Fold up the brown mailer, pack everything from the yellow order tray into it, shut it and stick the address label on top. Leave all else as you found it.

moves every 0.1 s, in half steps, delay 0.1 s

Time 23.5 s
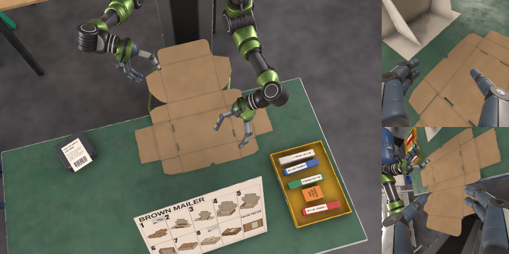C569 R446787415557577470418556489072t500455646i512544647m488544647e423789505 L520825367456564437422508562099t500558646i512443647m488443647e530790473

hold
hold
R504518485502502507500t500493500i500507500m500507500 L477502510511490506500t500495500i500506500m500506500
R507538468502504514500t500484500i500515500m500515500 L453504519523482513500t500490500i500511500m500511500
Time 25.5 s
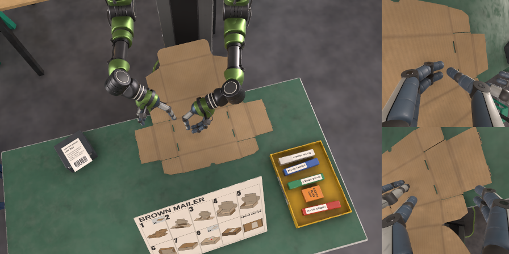C569 R451834388522594474403523501112t500435646i512564647m488563647e418791488 L484841381457582463410456507000t500508643i512491645m488491645e528790486

R503546490 L500522500t500507503i500496502m500495502
R503526480499502502500 L500510500t500505502
R503510457497502500500
R504504432494502501500 Li500498501
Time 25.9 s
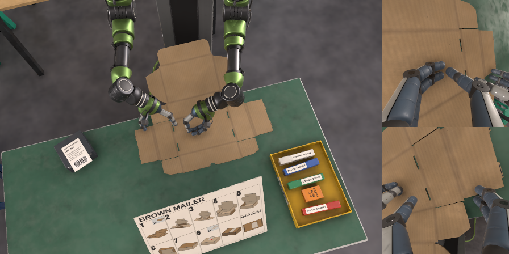C569 R451845385522594473403523501112t500435646i512564647m488564647e418791486 L484846381457582462410456507005t500512645i512490646m488490646e528790485

R509502406493500500500
R518502388491500498500
R528502381490498500500 Lm500498501
R539502379490498500500
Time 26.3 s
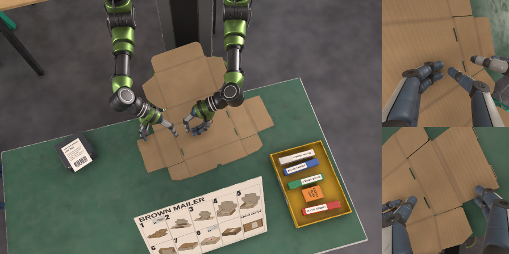C569 R453845370521593470403522501113t500435646i512564647m488566646e419789471 L484846381457582462410457507007t500513645i512488647m488489646e528790485

R553502384490498500500
R566500390490500497500 L500502503
R579500399490500497500m500495502
R590500408490500497500m500494502 Lm500497501
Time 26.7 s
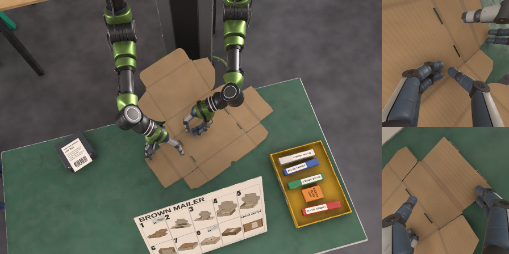C569 R461845351520592466402521500114t500435646i512564647m488568645e423784453 L484846381457582462410457507007t500513645i512488647m488490646e528790485

R599502420488500499500m500493503
R608502431488498499500m500492503
R615502444490498497500m500492503 Lm500496502
R620502458490498497500m500491502 Lm500495502
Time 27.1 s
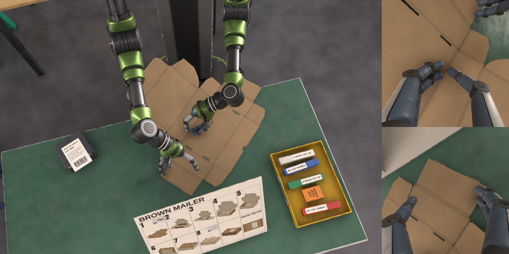C569 R477845338519590460402520498114t500435646i512564647m488568646e430777439 L484847381457582462410457507007t500513645i512488647m488490646e528790485

R610502471492500497500m500490502
R593500483492500497500 Lm500495502
R559490492m500490502
R525472497 Lm500494502
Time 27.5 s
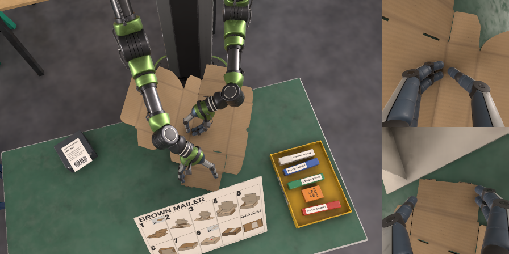C569 R493845332519588457402520497113t500435646i512564647m488566646e437771433 L484846381457582462410457507007t500513645i512488647m488490646e528790485

R498438496
R481402495
R472378494m500501500
R471372495m500506499 Lm500493503
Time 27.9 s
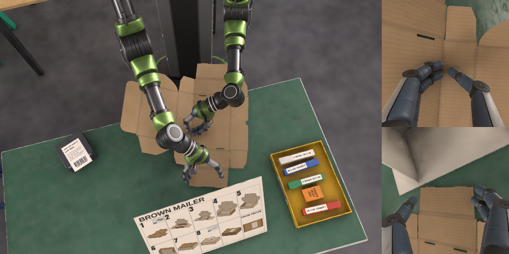C569 R495837331521587456402521497109t500435646i512564647m488557648e437772434 L484846381457582462410457507007t500513645i512488647m488489646e528790485

R478406496
R487446498
R494482501m500502499 L499502502
hold
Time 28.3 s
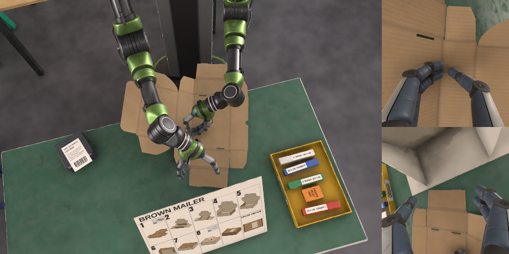C569 R491820330521587456402522497111t500435646i512564647m488563647e435774436 L484846381457582462410457507007t500513645i512488647m488489646e528790485

hold
Lm500493502
hold
hold
R500498500
Lm500493503
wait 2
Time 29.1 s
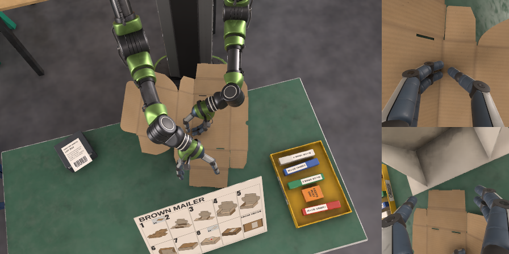C569 R491820330521587456402522497112t500435646i512564647m488564647e435774436 L484846381457582462410456507007t500513645i512488647m488488647e528790485

R484488543505506504500t500503500i500496500m500496500 L502490501
R472480587511512506500t500511500i500489500m500488500 L510480497
R459474623515516507500i500489500m500488500 L533476477m500493502
R454472633517518508500t500510500i500489500m500488500 L553480457m500498500
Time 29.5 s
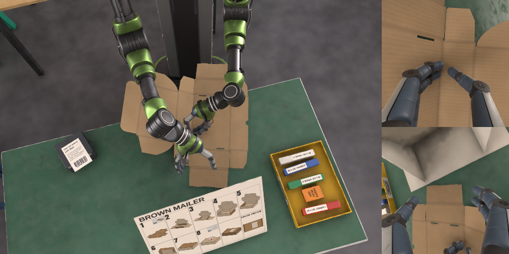C569 R488818340517590459402519502094t500443646i512555647m488554647e433779445 L486844380457582463410456507010t500513645i512488647m488483649e528790485

R448474634518518509500t500511500i500489500m500495500 L547492458m500504498
R445478632518520509500i500495500m500495500 L529508475m500506498
R442480629518520509500t500504500i500495500m500495500 L509518492
R439482630518520509500i500498500m500498500 L501520498
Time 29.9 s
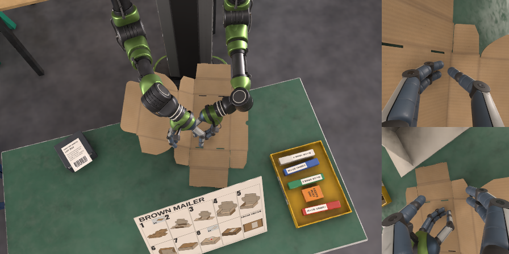C569 R479814361509594466402514515076t500453646i512546647m488547647e428786461 L492845374457582463410456507008t500513645i512488647m488487647e528791479

R436486630520518510500t500509499i500492500m500493500 L499516502
R432490629520518510500t500503500i500498500m500497500 L499512502
R429492627520520510500t500510499i500492500m500491500 L499508502
R427496623520520510500t500497500i500503500m500502500 L499506502
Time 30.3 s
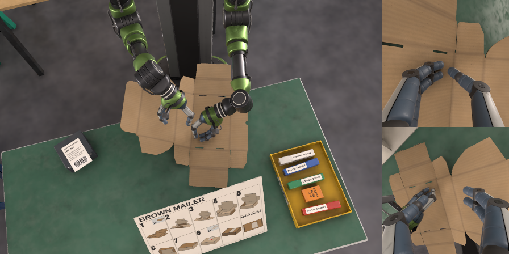C569 R470812380502597474403508524067t500458646i512542647m488543647e424789472 L492846374457582462410456507007t500513645i512488647m488490646e528791478

R424498620520520510500t500496500i500503500m500503500
R421502621520520510500 Lm500497501
R418504618520520510500 Lm500496502
R416508617520520510500 Lm500495502
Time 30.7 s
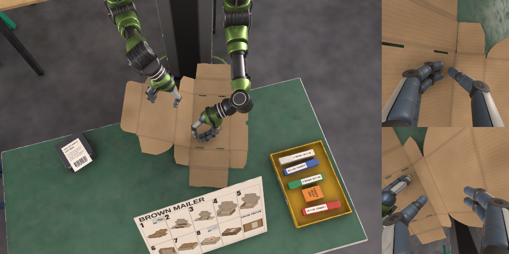C569 R456812402494599486407499537071t500455646i512544647m488544647e416790491 L492847374457582462410457507006t500513645i512488647m488491645e528791478

R413510615520520510500
R410514612518520509500 Lm500494502
R408516608518518509500
R406520607518518509500 Lm500494503
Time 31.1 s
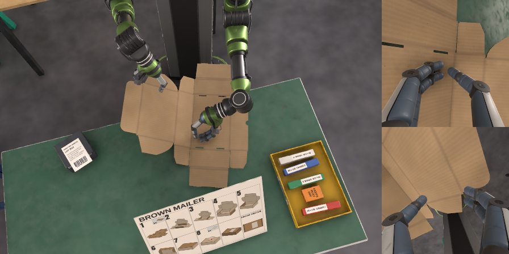C569 R441814421488599497412491546072t500455646i512544647m488544647e412788508 L492847374457582462410457507007t500513645i512488647m488490645e528791478

R406522604518518509500 Lm500493503
R407526595518518509500
R422538563517516508500 Lm500493503
R441550525512512507500
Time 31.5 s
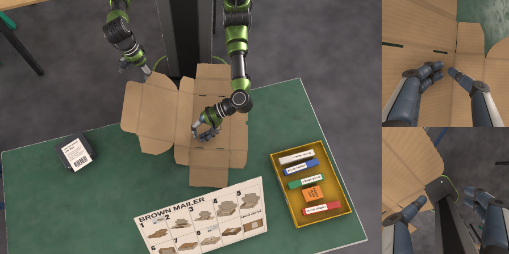C569 R426818437484598508417482554072t500455646i512544647m488544647e416783524 L492847374457582462410457507007t500513645i512488647m488490646e528791478

R466542502 Lm500492503
R484526495
hold
Lm500491503
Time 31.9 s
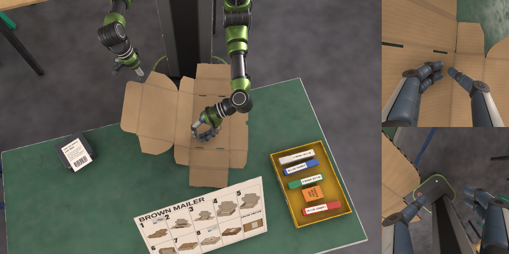C569 R422823437483598512419479555072t500455646i512544647m488544647e418783524 L492847374457582462410457507007t500513645i512488647m488490646e528791478

hold
hold
Lm500490503
hold
R500500500 Lm500490504
hold
Lm500489504
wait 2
R492502474498498499500
R480504450497496498500 Lm500488504
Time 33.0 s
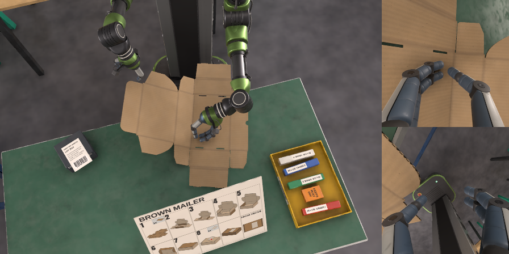C569 R422824436483598512419479555072t500455646i512544647m488544647e418783523 L492846374457582462410457507007t500513645i512488647m488489646e528791478

R465504423492494497500
R454506412489492494500
R442504401486490495500
R440504391485490493500t500499500 Lm500488504
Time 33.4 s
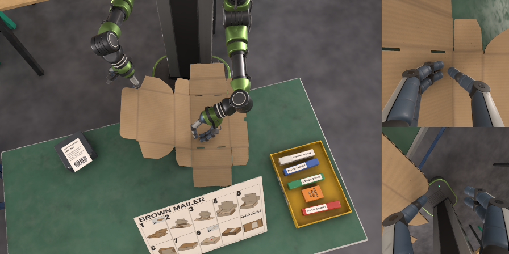C569 R416825425485599507417483553071t500456646i512544647m488544647e421786515 L492846374457582462410457507007t500513645i512488647m488489646e528791478

R443504384483488492500 Lm500487504
R451504377483488492500
R459504373482486494500t500498500
R467504372482486494500
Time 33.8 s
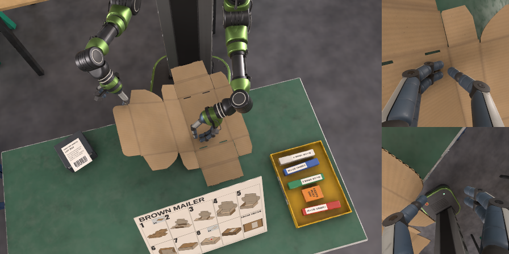C569 R407826405489599498413492548072t500455646i512544647m488544647e421790498 L492846374457582462410456507007t500513645i512488647m488489646e528791478

R475504371482486494500
R481502373483488492500 Lm500486504
R490502384485488493500
R497500402488490496500
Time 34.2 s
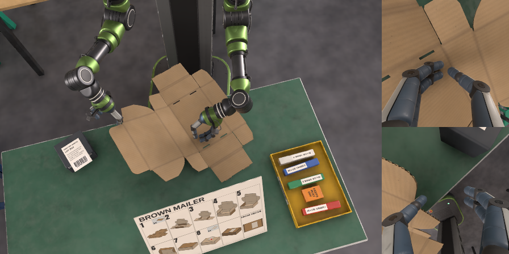C569 R403827381494599487409500541073t500454646i512544647m488544647e414790476 L492846374457582462410456507007t500513645i512488647m488489646e528791478

R501500436491494498500
Lm500485504
hold
R500498500498500499500
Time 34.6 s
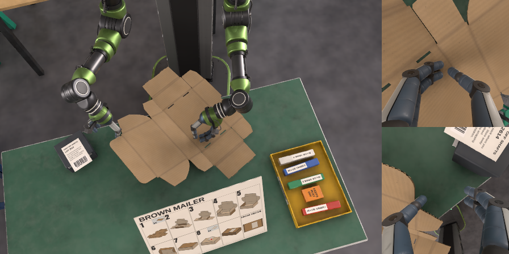C569 R403827373495599484408502539073t500454646i512544647m488544647e413789470 L492846374457582462410457507007t500513645i512488647m488489647e528791478

hold
hold
Rt500501500
R500502487498498499500
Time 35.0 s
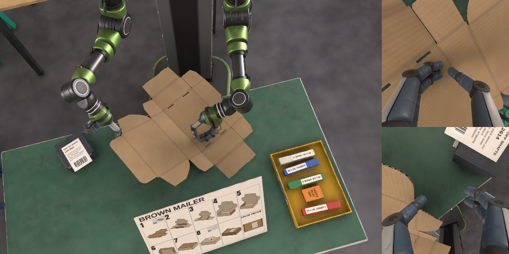C569 R403827373496599483408503538073t500454646i512544647m488544647e413789470 L492846374457582462410456507007t500513645i512488647m488488647e528791478

R501506463496496499500
R504508432492494497500
R513510407491492496500t500499500
R524506390488488496500
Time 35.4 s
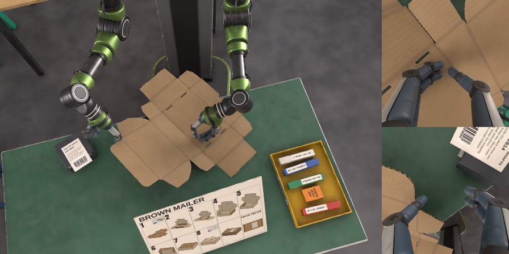C569 R403828366497598481407505536071t500455646i512544647m488544647e412788467 L492846374457582462410457507008t500513645i512488647m488488647e528791478

R532504381486486495500 Lm500485504
R542502379485486493500
R551502380485486493500
R560502385485486493500t500498500
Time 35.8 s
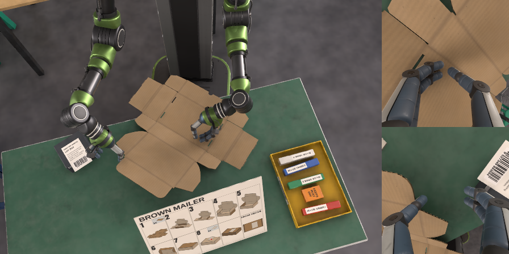C569 R409829344503596473404511528071t500455646i512544647m488544647e409782448 L492846374457582462410457507008t500513645i512488647m488488647e528791478

R568502388485484493500
R572502392485484493500
R580500395484484495500 Lm500486503
R580500405485486496500
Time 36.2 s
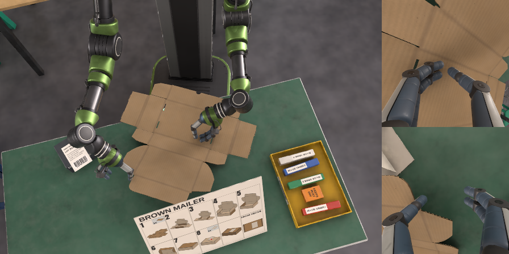C569 R419830328508594467403515519072t500455646i512544647m488544647e410775437 L492846374457582462410457507008t500513645i512488647m488487647e528791478

R579500417488488496500t500498499 Lm500487504
R567500435491490496500
R551498453492492497500
R518496473494494498500 Lm500488504
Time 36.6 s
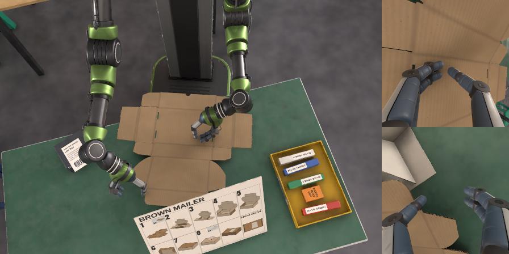C569 R432830313513591462402519510073t500454645i512544647m488544647e413762420 L492846374457582462410457507008t500513645i512488647m488487646e528791478

R474492488
R451490498
R458494503t500500501 Lm500488504
Rt500501501
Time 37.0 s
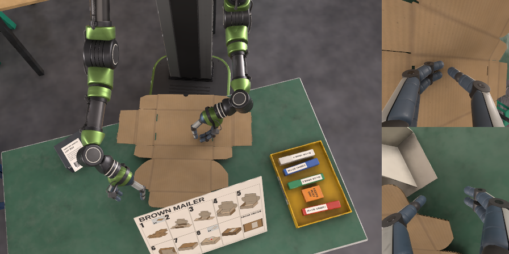C569 R427829311514591461402519509074t500453645i512544647m488544647e411760418 L492846374457582462410457508008t500513645i512488647m488487646e528791478

hold
Lm500489504
hold
hold
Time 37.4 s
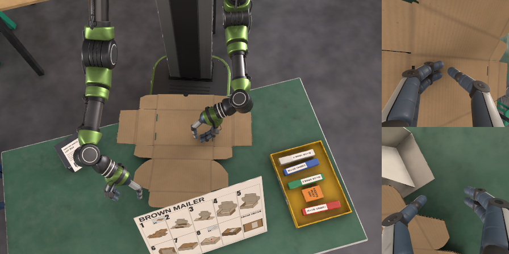C569 R427829311514591461402519509073t500454646i512544647m488544647e410760418 L492846374457582462410457508008t500513645i512488647m488487647e528791478

hold
R500496503
Lm500489504
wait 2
R502498504496498499500t500496500i500505500m500505500 L506482512498502496500t500504500i500495500m500485504
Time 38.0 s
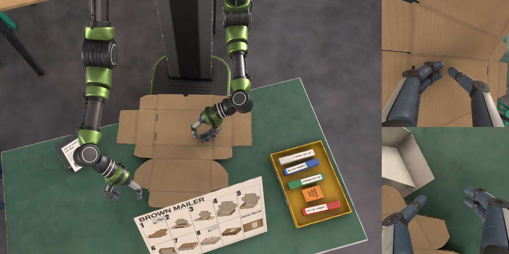C569 R427829311514591461402519509073t500454646i512544647m488544647e410760418 L492846374457582462410457508008t500513645i512488647m488487647e528791478

R504494505491494498500t500493500i500508500m500507500 L515458519494504491500t500513500i500487500m500475503
R510490507482486497500 L532450524485508481500t500520500i500479500m500470501
R514484508474480495500 L548458526476512472500t500525500i500477500m500469496
R520482510468476493500 L558472529472516464500t500527500i500473500m500480497
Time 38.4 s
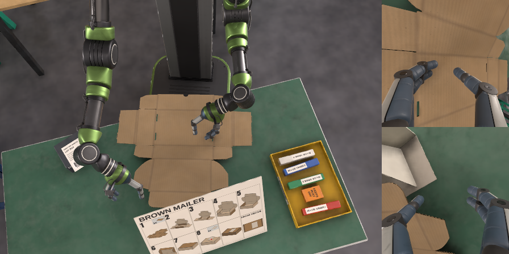C569 R428828312518587455402521501086t500448646i512551647m488550647e410763421 L496840377463583458407465514051t500532646i512470647m488459649e527790484

R521482509464476491500m500501500 L563480530472516461500t500526500i500473500m500483498
R522482507464474491500 L562482527472516461500m500491499
R521482506464474491500 L562484527472516461500m500495500
R522484507468476493500 L563488526472518464500i500496499
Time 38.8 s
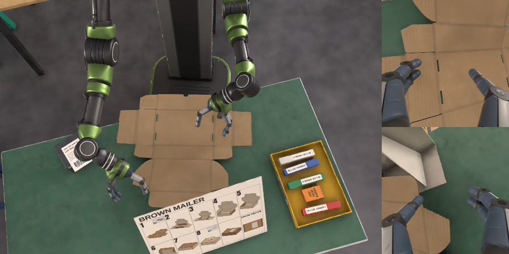C569 R431825312528577443404524485087t500448646i512551647m488551647e410766425 L505837380475582449404486525095t500557646i512445647m488443647e527790490

R525490507473480492500 L563492523472522471500
R532496504480486493500 L563504520475530483500
R538502499490492493500 L562516514478538496500
R544508496495498494500 L562524512482544504500
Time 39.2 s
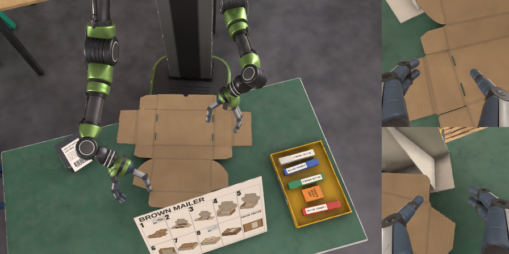C569 R436824313538567436407525471087t500447646i512551647m488551647e409768426 L516836384479577439408505538099t500558646i512443647m488442647e524789495

R545512494499500494500 L561528509482546507500
R550514498500500493500 L557528508484544508500
R557514498500500493500 L551534509485540506500
R570516498499500492500 L535542507489526504500
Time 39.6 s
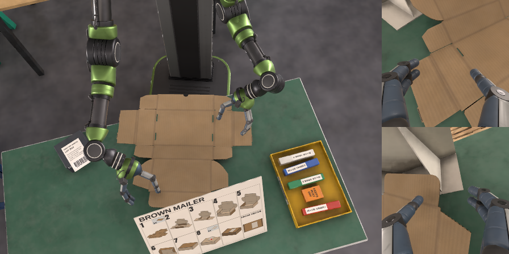C569 R443826311540565436409528471087t500447646i512551647m488551647e412766424 L525841385461569440420507560099t500558646i512442647m488442647e524790487

R583516500499500492500 L516548505
R578502504500500493500 L505544504
R566482510500500493500 L500532503
R538450519502498491500
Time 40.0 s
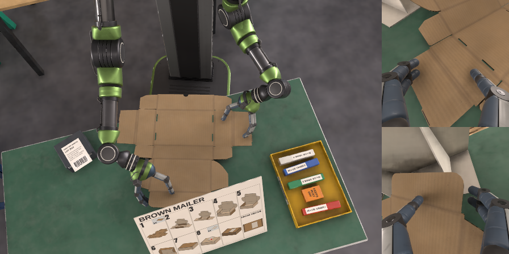C569 R456828311543563436410532471087t500447646i512551647m488551647e416763421 L528848385454566440426508566099t500559645i512442647m488442647e526791481

R520424530504496488500 L500516503501500498500
R506400545510492480500
R500384556518490473500 Lm500501500
R497380563523488467500
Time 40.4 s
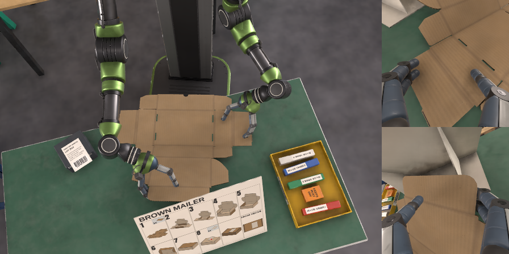C569 R460815316550562439413540470087t500447646i512552647m488551647e418770428 L528848385453565440426507566100t500559645i512442647m488442647e527790480

R496382568527488465500
R495392572531486463500
R494398574532486461500
R494406581533486463500
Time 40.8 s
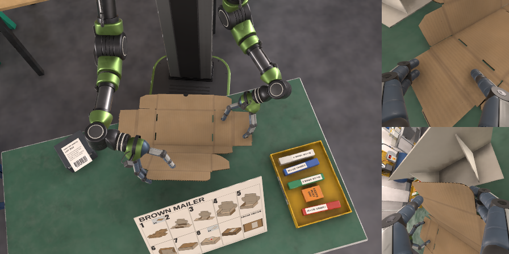C569 R459795329567558454427563473087t500447646i512552647m488552647e415775436 L528848385453565440426507567100t500559645i512442647m488442646e527791480

R495414592534486465500
R497424606530486470500 Lm500501501
R499434617525486477500
R501446627519486485500
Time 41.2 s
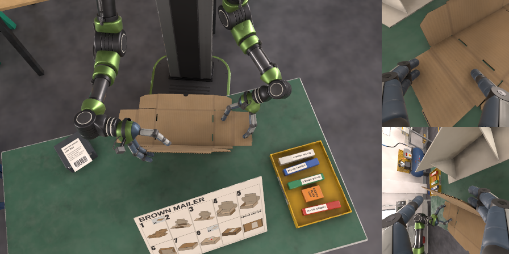C569 R459783343578553467440577480087t500447646i512552647m488552647e413778441 L528848385453565441426507567100t500559645i512442647m488442646e527791480

R503458635514488491500 Lt500498501
R505472642514490498500 Lm500502501
R507486646516494499500m500499500
R510504646519498505500
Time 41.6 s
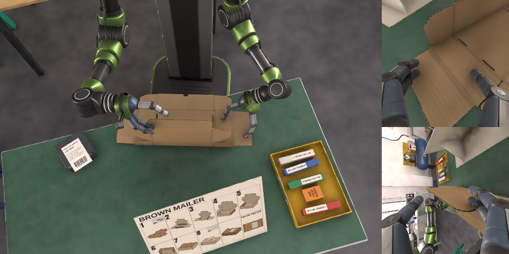C569 R459776368582552477444581485087t500447646i512552647m488552647e414786460 L528848385453565440426507567100t500559646i512442647m488442647e527791480

R511522644520500510500
R513538638522502514500 Lm500502500
R514550634522502517500
R514560627522502517500
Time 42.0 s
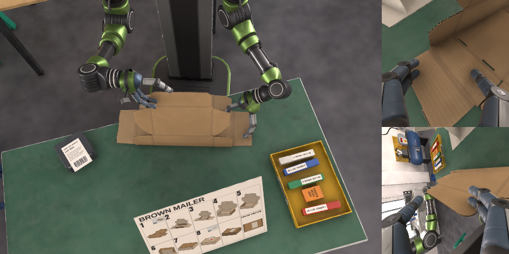C569 R460781391578560483439579495087t500447646i512552647m488552647e417790480 L528848385453565441426507567100t500559646i512442647m488442646e527791480

R514566617518500516500
R510566598513500515500
R509556574508500513500
R504522528501500506500 Lt500497500
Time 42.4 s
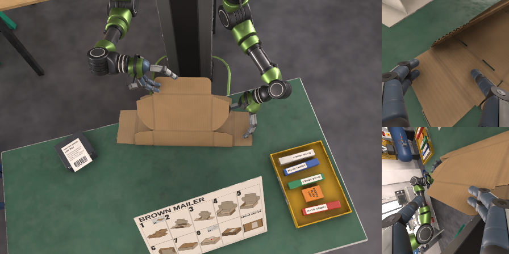C569 R462791407573567487433574501087t500447646i512552647m488551647e419790495 L528848385453565441426507567100t500559646i512442647m488442646e527791480

R500486480497498498500
R495450431493498490500 Lm500503501
R492432401489498484500m500501500
R490428382486498482500
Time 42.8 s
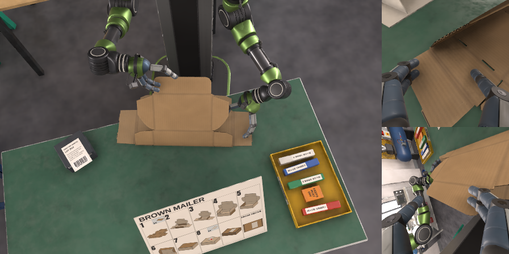C569 R461787402575565486434576499087t500447646i512552647m488551647e418791490 L528848385453565440426507567099t500559645i512442647m488442646e527791480

R489432373482498481500
R490448364479498484500
R490462362478498486500m500501500 Lm500504501
R485480358480500490500 Lt500497501
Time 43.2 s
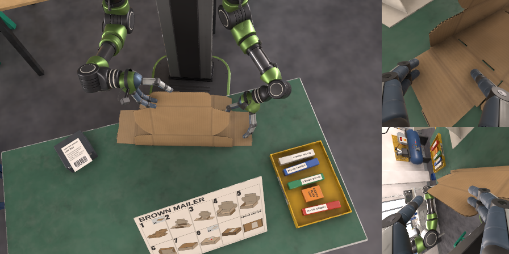C569 R460777380581555481442581489087t500447646i512552647m488551647e415789469 L528848385453565440426507566100t500559645i512442647m488442646e527791480

R474492359482502494500m500501500
R455504368485504496500
R437514382490506500500
R419518411492508504500 L499512504
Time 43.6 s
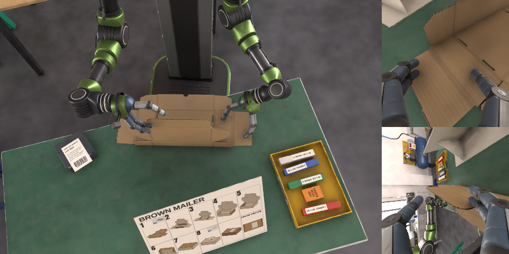C569 R455777360583551477445582483087t500447646i512552647m488552647e413785455 L528848385453565440426507566100t500559645i512442647m488442646e527791480

R410518447494508508500 L499508504
R419512514497502518500 L499496504
R436506567499498524500 L499484504t500497501
R463502575500498523500 L500482503m500505501
